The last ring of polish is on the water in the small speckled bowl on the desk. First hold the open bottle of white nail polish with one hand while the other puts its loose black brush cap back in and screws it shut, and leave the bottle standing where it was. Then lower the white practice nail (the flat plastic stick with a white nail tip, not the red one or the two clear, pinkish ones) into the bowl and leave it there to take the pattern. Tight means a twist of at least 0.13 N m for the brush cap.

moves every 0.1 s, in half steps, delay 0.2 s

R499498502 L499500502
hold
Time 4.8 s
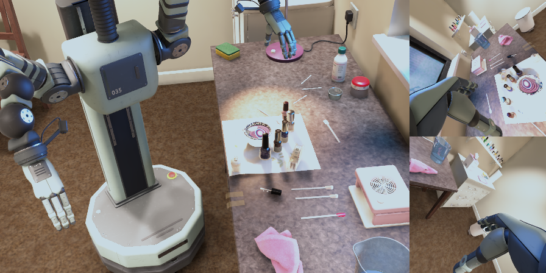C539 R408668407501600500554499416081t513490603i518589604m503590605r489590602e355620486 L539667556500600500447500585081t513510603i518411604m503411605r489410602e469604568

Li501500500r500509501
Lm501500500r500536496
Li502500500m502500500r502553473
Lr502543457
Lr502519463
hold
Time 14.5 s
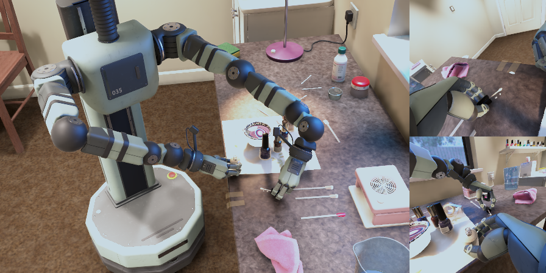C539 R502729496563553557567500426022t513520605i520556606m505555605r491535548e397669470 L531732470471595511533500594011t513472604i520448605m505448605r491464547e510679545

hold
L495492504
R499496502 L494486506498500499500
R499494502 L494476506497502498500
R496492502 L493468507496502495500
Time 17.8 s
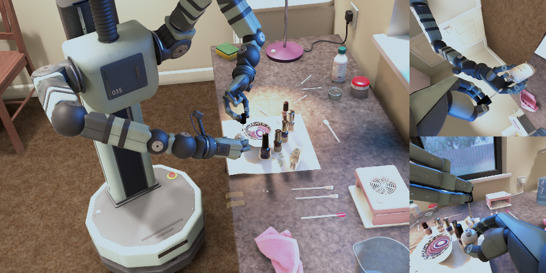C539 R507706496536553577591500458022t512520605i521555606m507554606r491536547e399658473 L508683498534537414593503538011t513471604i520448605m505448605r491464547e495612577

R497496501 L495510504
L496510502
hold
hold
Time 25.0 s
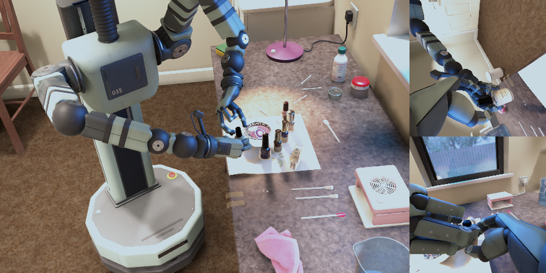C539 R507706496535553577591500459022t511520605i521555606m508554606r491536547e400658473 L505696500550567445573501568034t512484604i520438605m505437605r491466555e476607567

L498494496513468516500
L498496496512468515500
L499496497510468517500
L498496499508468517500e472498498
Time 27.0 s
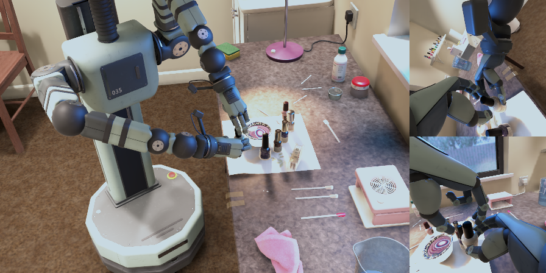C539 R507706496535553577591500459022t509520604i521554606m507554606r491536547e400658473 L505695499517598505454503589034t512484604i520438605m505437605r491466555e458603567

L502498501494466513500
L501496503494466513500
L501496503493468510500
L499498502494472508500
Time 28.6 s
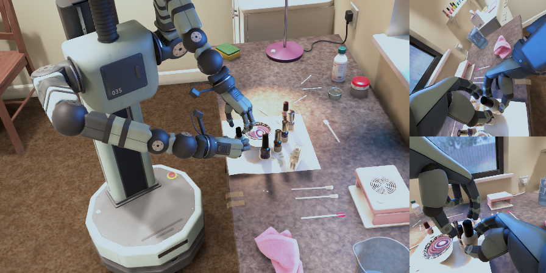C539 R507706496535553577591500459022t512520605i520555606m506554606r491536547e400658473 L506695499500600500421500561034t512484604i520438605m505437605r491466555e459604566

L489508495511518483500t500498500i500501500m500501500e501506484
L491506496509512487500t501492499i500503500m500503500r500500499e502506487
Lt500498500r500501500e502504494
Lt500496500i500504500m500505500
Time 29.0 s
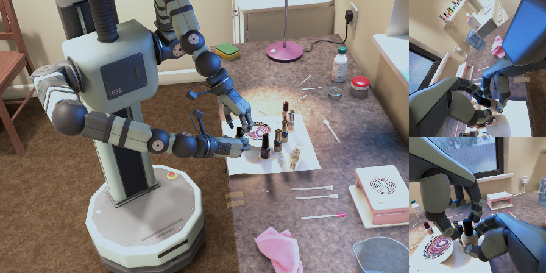C539 R507706496535553577591500459022t512520605i520555606m505554606r491536547e400658473 L505696498507600505426502567030t513481604i520439605m505439605r491466555e459604564

Rt502532488 Li500504500m500505500r500500501
Lt500497500i500504500m500505500
Lt500497500i500504500m500505500
Lt500497500i500504500m500505500
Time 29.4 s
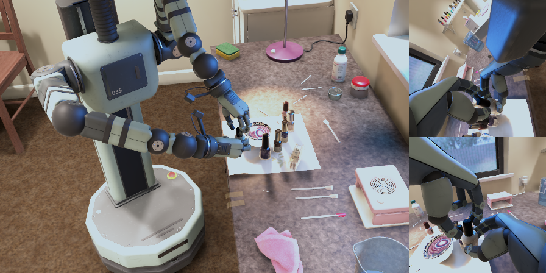C539 R507706496535553577591500459022t511520605i520555606m505554606r491536547e400658473 L504696498508600505426503567021t513477604i520444605m505444605r491466556e459605564

Lt500497500i500504500m500505500
Lt500496500i500505500m500500499
Rt507533488m499484492 Li500505500m500499499
Lt499500500i500501500m500502499
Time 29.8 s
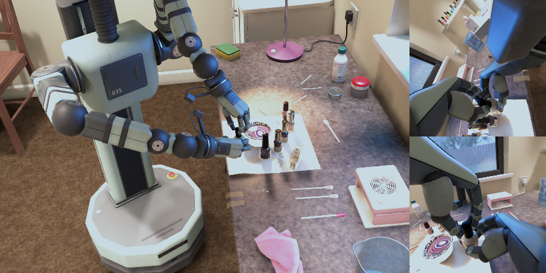C539 R507706496535553577591500459022t508520604i520554606m505554606r491536547e400658473 L504696498508600505426503567013t513473604i520449605m506448606r491466556e459605564

Lt500494498i499503499m500506499r500500499
Lt501489496i499505498m499508498r500500497
Lt501489496m499506498
Lt501489497i499506498m500507498r500500498
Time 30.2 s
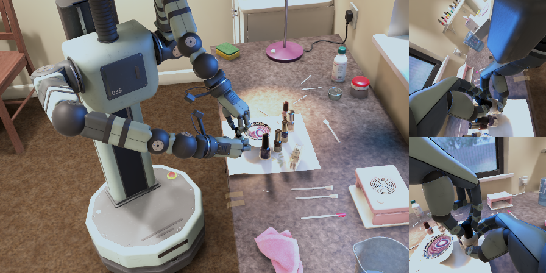C539 R507706496535553577591500459022t509519605i520554606m505554606r491536547e400658473 L505696498508600505426503567010t513472604i520450606m506449605r491466555e459605564

Lr500500498
Lr500500498
Lm499507497r500500498
L499500502500504500500
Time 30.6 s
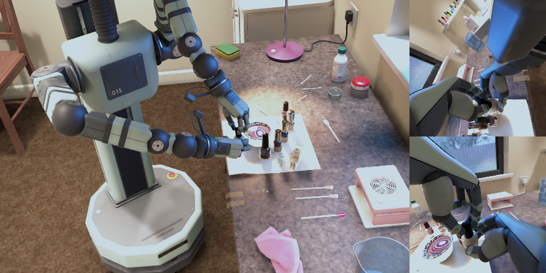C539 R507706496535553577591500459022t509519605i520554606m505554606r491536547e400658473 L505696498508600505426503567009t513472604i520450605m506449606r491466552e459605565

L499500502502522501500r500500498
L498500503503542502500
L498500503507568504500
L498500503508588506500r500499498
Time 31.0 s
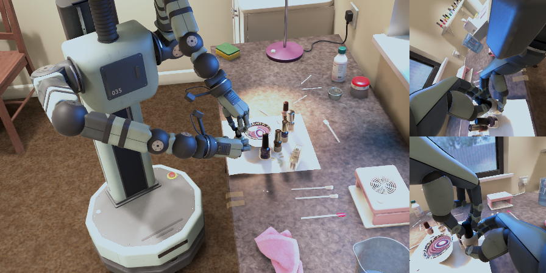C539 R507706496535553577591500459022t509519605i520554606m505554606r491536547e400658473 L504696498508600505434502575009t514472604i520450605m505449605r491466550e463604567

L499500502507596507500
L499500502508600506500
L499500502507598504500
L497500501507598504500t500489496r500499499
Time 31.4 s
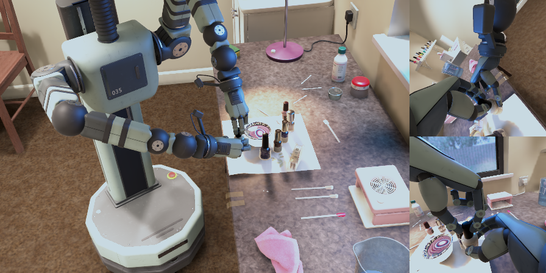C539 R507706496535553577591500459022t509519605i520554606m505554606r491536547e399658473 L504696498507600506494495600009t514472604i520450605m505449605r491465548e482606575

L497500501507598504500
L498500503507598504500
L498500503508598506500t500488496i499507498
L496500502508596506500t500486495i499507497m500508496
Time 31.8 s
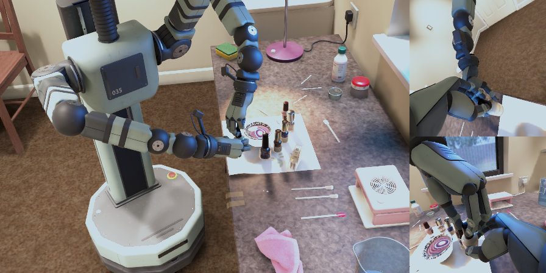C539 R507706496535553577591500458022t508519605i520554606m505554606r491536547e399658473 L505696498508600505564491576009t514472604i520450605m505450605r491464547e494614570

L496500502508596506500t500484494i499508497
L496500502509594504500
L496500502508578503500
L496500502505554503500t500488496i499505498m500506497
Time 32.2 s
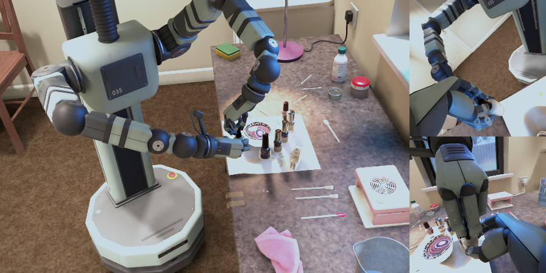C539 R507706496535553577591500459022t508519605i520553606m505554606r491536547e399658473 L505696498508600505599492513008t514471604i520451605m505450605r491464547e502627558

L496498502503528502500t500496499i499502499m500502499
Lt500501500i500499500m500499500
hold
L496500502500500500500t500501500i500499500m500499500
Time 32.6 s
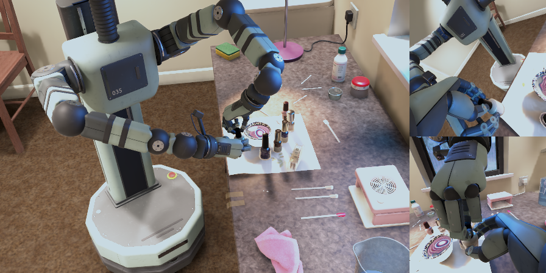C539 R507706496535553577591500459022t509519605i520554606m505554606r491536547e399658473 L505696498508600505597493478010t514473604i520450605m505449605r491464547e503633554

Lm500499500
Lt500503500i500497500m500497500
Lt499507500i500493500m500493500r500501502
Lt499508500i500493500r500502505
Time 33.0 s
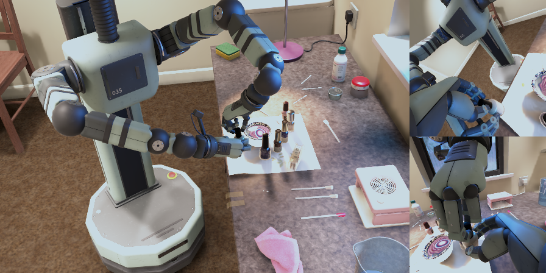C539 R507706496535553577591500459022t509519605i520554606m505554606r491536547e399658473 L505696498508600505597494478013t514474604i520449605m505448605r491464547e503633554

Rt505533488m500485493 Lt499505500i500495500r500502506
Lt500501500r500501505
Li500499500r500500504
Lt500499500
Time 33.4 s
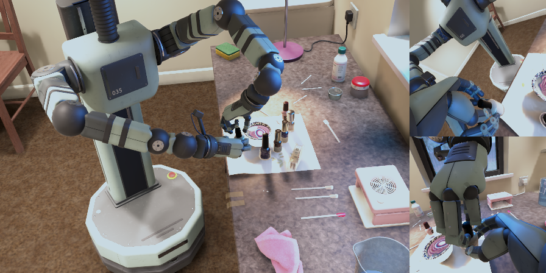C539 R507706496535553577591500459022t508519605i520554606m506554606r491536547e399658473 L505696498508600505597494478027t513481604i520442605m505441605r491466552e503633554

hold
hold
Rt509533488i497483494m498483492 L497496498498484499500
L496494495497464498500
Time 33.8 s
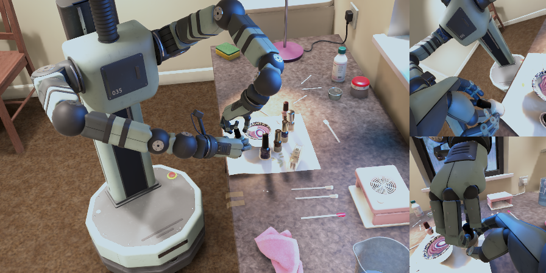C539 R507706496535553577591500459021t507520604i520553606m507554606r491536547e399658473 L505696498508600505597494478027t513480604i520441605m505441605r491466555e503633554

L496494499495436497500
L496496502493412496500
L495498504492402494500
L496498502490398493500
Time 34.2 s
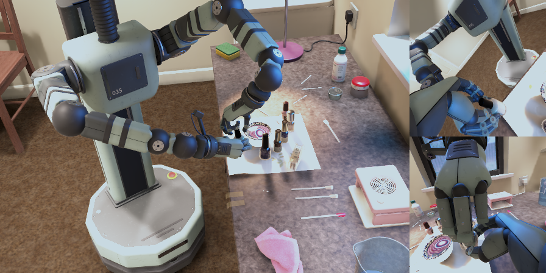C539 R507706496535553577591500459022t508520605i520553606m508554606r491536547e399658473 L504696498507600505597491524026t513480604i520441605m505441605r491466555e500624561

L497498501490398493500e460446552
L497498501492398494500
L497498501492400494500
L497498501492400494500
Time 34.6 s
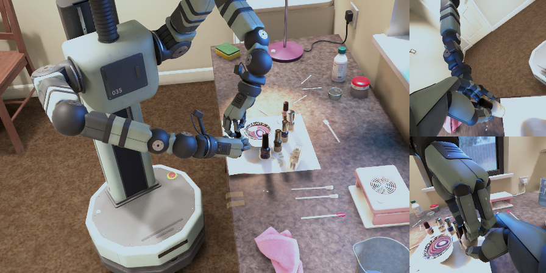C539 R507706496535553577591500459022t508520605i520554606m508554606r491536547e399658473 L504696498508600505560491580026t513480604i520441605m505441605r491466555e491611572

L496498499492400494500
L496498499493398493500
L496496499492398494500
L497496501490402493500
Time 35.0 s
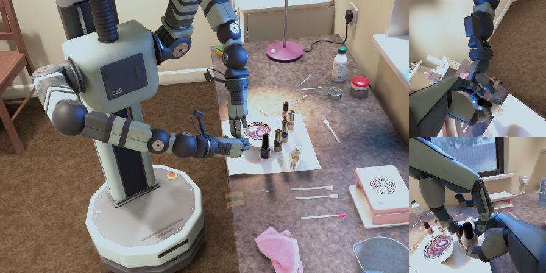C539 R507706496535553577591500459022t508519605i520554606m508554606r491536547e400658473 L504696498507600506487495599026t513480604i520441605m505441605r491466555e474604573

L500500500493426496500
L498504499495454497500e475508469
L499504502498478499500
L501502503500492500500
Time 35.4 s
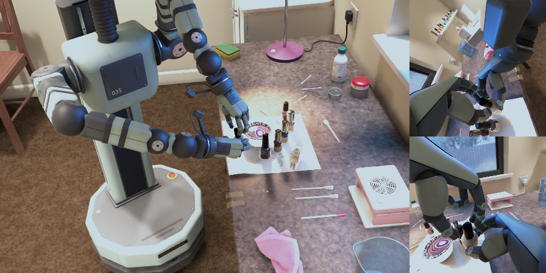C539 R507706496535553577591500459022t508519605i520554606m508554606r491536547e400658473 L504696498508600505431502572026t513480604i520441605m505441605r491466555e460604565

hold
Lt500499500i500501500m500502500
Lt500495500i500504500m500505500
Li500504500
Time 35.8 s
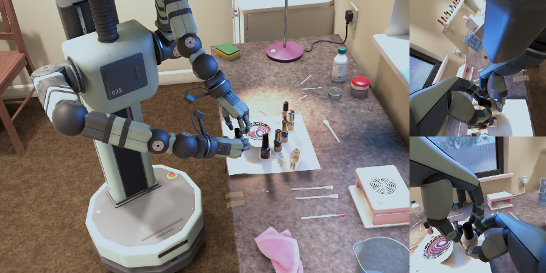C539 R507706496535553577591500459022t508519605i520554606m508554606r491536547e400658473 L504696498508600505426503567026t513480604i520441605m505442605r491466555e460604564

L499498502t500496500i500504500m500505500
Lt500496500i500504500m500505500
Li500504500m500505500
Lt500496500i500505500m500505500
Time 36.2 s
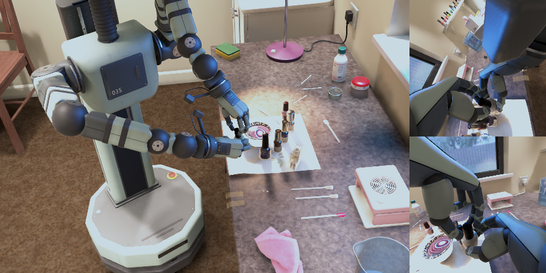C539 R507706496535553577591500459022t508519605i520554606m508554606r491536547e400658473 L504696498508600505426503568016t513476604i520446605m505447605r491466555e460604564

Lt500496500i500505500m500500499
Lt500499500i500501500m500502499
Lt500493498i499502499m500505498
Lt501488496i498505498m500507497r500500497
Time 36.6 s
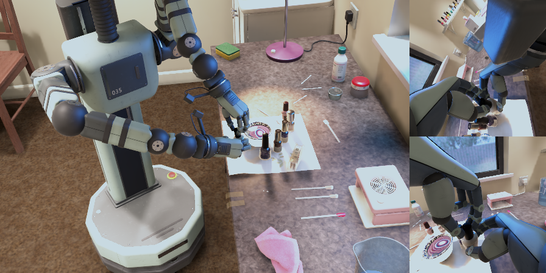C539 R507706496535553577591500459021t508519605i520553606m508554606r491536547e400658473 L504696498508600505426503568011t513473605i521450606m505449606r491466555e460604565

hold
Lt501488496i499507498m500508497
Lr500500498
Lr500500498
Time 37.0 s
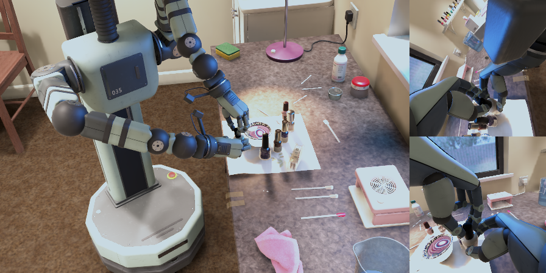C539 R507706496535553577591500459021t508519605i520553606m508554606r491536547e400658473 L504696498508600505426503568010t513472604i520449605m505450605r491466552e460604565

Li499506498r500500498
hold
L498498503499502502500r500499498
L501498503499516504500
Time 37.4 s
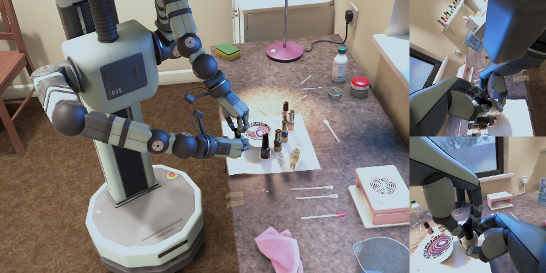C539 R507706496535553577591500459021t508519605i520553606m508554606r491536547e400658473 L504696498508600505426503568010t513472604i520450605m506450606r491466550e460604564

L504498505497530508500
L506500506497536508500r500499498
L506500506497536508500
L506498506497536508500
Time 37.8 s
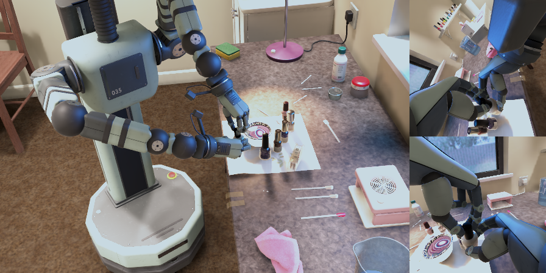C539 R507706496535553577591500459022t509519605i520553606m508554606r491536547e400658473 L505696498505600503437501578009t514472604i520450605m506451606r491465549e467603570

L504498505497542508500
L503500502498566506500
L502500501499590502500
L501500503500604500500t499487496i498507498r500499500
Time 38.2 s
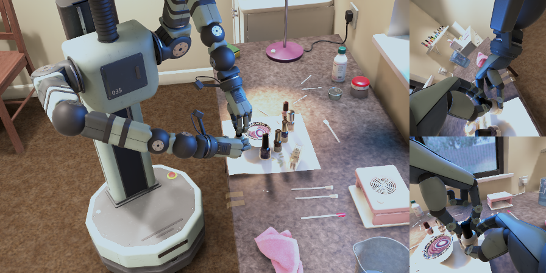C539 R507706496535553577591500459022t510519605i520554606m508553606r491536547e400658473 L506696499500600500473500596009t514472604i520450605m506451606r491464547e481605577

L499500502500606500500t499485495i498508497m499508496
L500500500500606500500t499484494i498509497m499509496
Rt504534487m497484493 L500500500498606499500
L499500502498606499500
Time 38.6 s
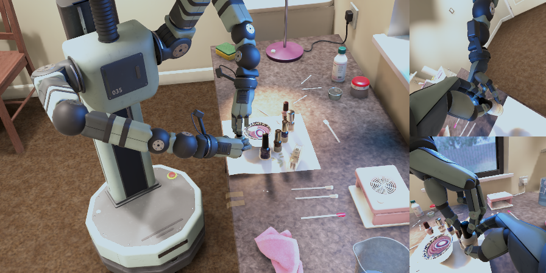C539 R507706496535553577591500458022t510519605i520554606m508553606r491536547e400658473 L506696499500600500550500587009t514472604i520449606m505451606r491464547e497613576

L497500501500604500500
L497498501500606500500
L499498502500602500500
L499500502501582498500
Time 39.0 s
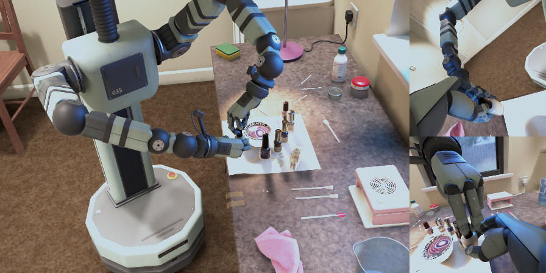C539 R507706496535553577591500458022t509519605i520554606m506554606r491536547e400658473 L506696499500600499597501525008t514471604i520449606m505451606r491463547e505626564

L499500502501558498500
L498498503501530498500
Rt503533488i498481493 L498498503500510500500
R496498502
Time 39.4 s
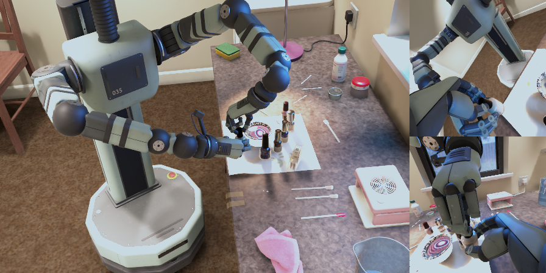C539 R507706496535553577591500458022t510520605i520555606m506554606r491536547e400658473 L506696498500600499598500480008t514471604i520449606m505451606r491463547e508636556

hold
Lt499486495i499510496m500510495
hold
hold
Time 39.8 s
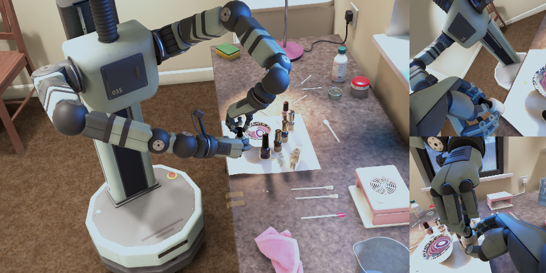C539 R507706496535553577591500458021t510520605i522554607m506554606r491536547e400658473 L507696499499600499597500477008t514471604i520449606m505450606r491463547e508636556

hold
Rt502532487
hold
hold
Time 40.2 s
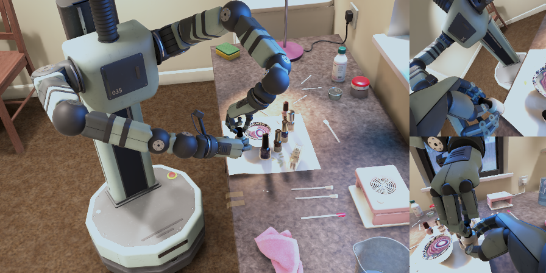C539 R507706496535553577591501458021t510520605i522554607m506554606r491536547e400658473 L506696499499600499597500477008t513471604i521449605m505450606r491463547e508636556

Lt500489496i498508497m499509496
Lt500496499i499503499m500503499
Lt500501500i500499500m501500500
Lm501499500
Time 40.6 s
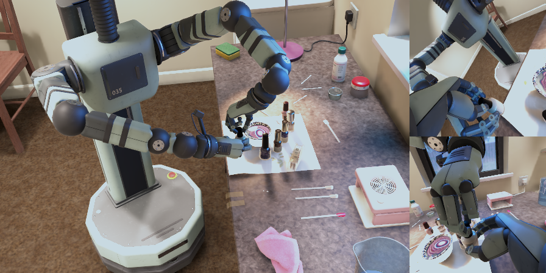C539 R507706496535553577591501458021t509521605i522554607m506554607r491536547e400658473 L506696499499600499597500477009t513471604i521449605m505450606r491463547e508636556

Lt500501500
Lt500501500i500500499m500500499
Rt503531488i495480492 Lt500503500i500499499m499498499
Lt500507500i499495499m499493498r500501502
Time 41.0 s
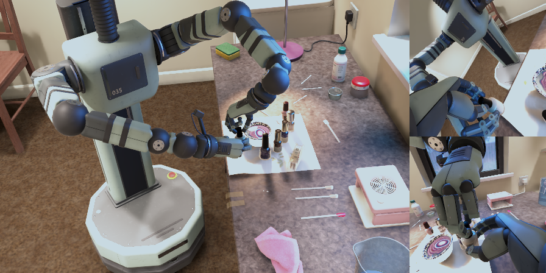C539 R507706496535553577591501458021t508521605i522554607m506554607r491536547e400658473 L507696499499600499597500477012t513472604i521446606m506447607r491463547e508636556

Lt500509500i499493499m499490498r500501504
Li499493500m500491499r500501504
Li499497500m500495499r500501504
Rt511533488i497483493m498482491 Li500500501r500501504
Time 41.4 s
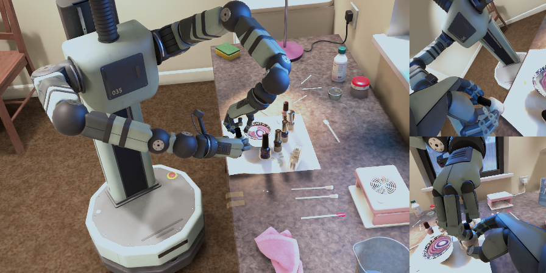C539 R507706496535553577591500459020t505521604i521553606m506554607r491536547e400658473 L507696499500600499598500478027t513479604i520440605m505438605r491465550e508636556

L496498502501498498500t500501501m501501500r500501504
L494496501501486498500i500502500m501502500
L491496499500468500500i500501500m501503501
L493498500500440500500m500503501
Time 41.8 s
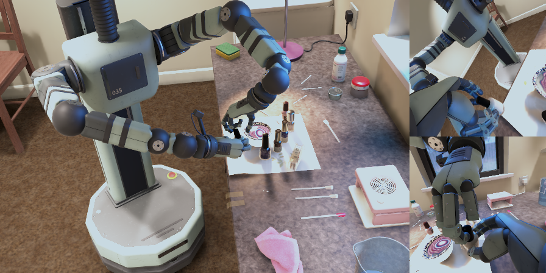C539 R507706496535553577591500459020t504520604i522552606m506554607r491536547e400658473 L507696499500600500598500480032t513482604i520438606m505435605r491466555e507635557

L494498501500412500500
L496496502500400500500
L496498502500398500500e471438560
L496498502498398499500
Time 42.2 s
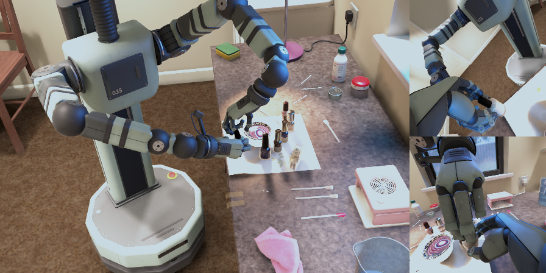C539 R507706496535553577591500459020t504520604i522552606m505554607r491536547e399658473 L506696498500600500595500532030t513482605i520439606m505439606r491466555e503623566

L497498501498400499500
L496498499498400499500
L496498499500398500500
L496498499500396500500
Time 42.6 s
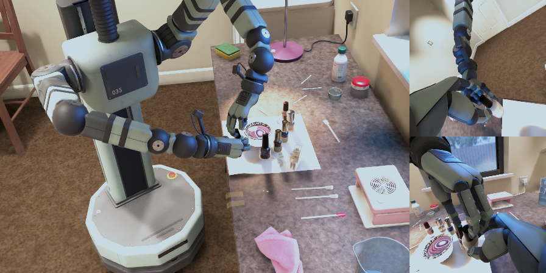C539 R507706496535553577591500459020t504520604i522552606m505554607r491536547e400658473 L505696499500600500546500589030t513482605i520439606m505439606r491466555e494611577

L497498498500398500500
L498496499499398497500
L497496501499402497500
L497498501498422499500
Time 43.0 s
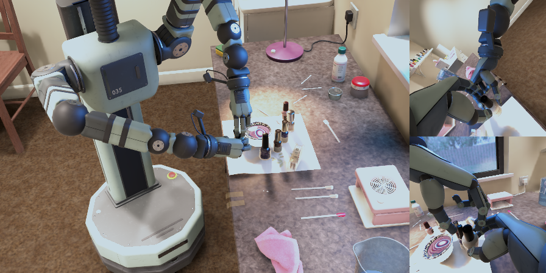C539 R507706496535553577591500459020t504520604i522552606m505554607r491536547e400658473 L505696499499600500470499595030t513482605i520439606m505439606r491466555e477604575

L497500501499448502500
L499502502499474502500
hold
L499498502
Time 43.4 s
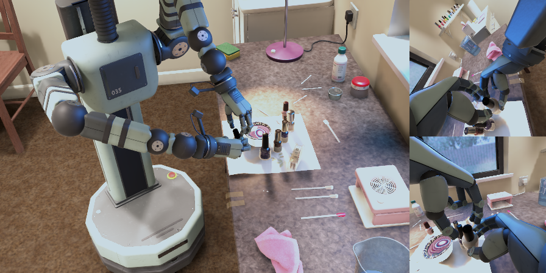C539 R507706496535553577591500459020t504520604i522552606m505554607r491536547e400658473 L505696499500600500427500568030t513482605i520439606m505439606r491466555e466603568

hold
hold
hold
Rt511532489i496484494m499483492 L490502501t500498500i500501500m500501500
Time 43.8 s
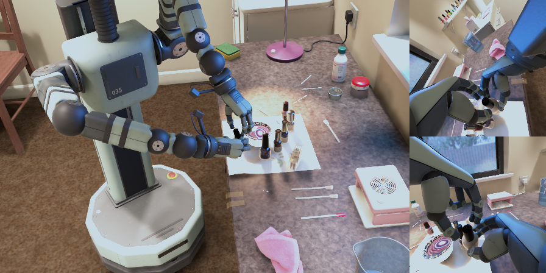C539 R507706496535553577591500459020t504520604i522552606m505554607r491536547e400658473 L505696499500600499427500568030t513482605i520439606m505439606r491466555e466603568

Rt510530491i496485495m499484493 L482506498t500494499i500504499m500504499r500500499
Rt510528491i496486495m499485493 L487504498t500498500i500502500m500502500r500501500
Rt509527492 L494500501t500496500i500504500m500504500
Rt508527492i497486495m499486494 Lt500496500i500504500m500505500
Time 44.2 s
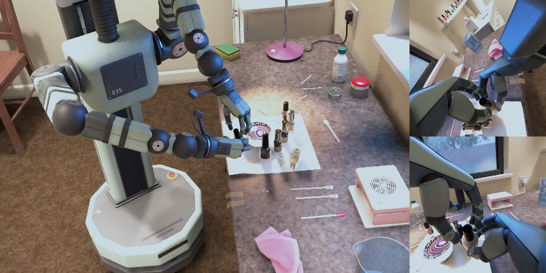C539 R507706496535553577591500459021t506520605i521553606m506554607r491536547e400658473 L503697498500600499427500568025t513479604i520441605m505441605r491466555e465604567

Rt507526492m499487494 Lt500495500i500505500m500505500
Rt506526492i498487495 Lt500496500i500505500m500501500r500499500
Rm500488495 Lt500496500i500505500
Lt500495500i500505500
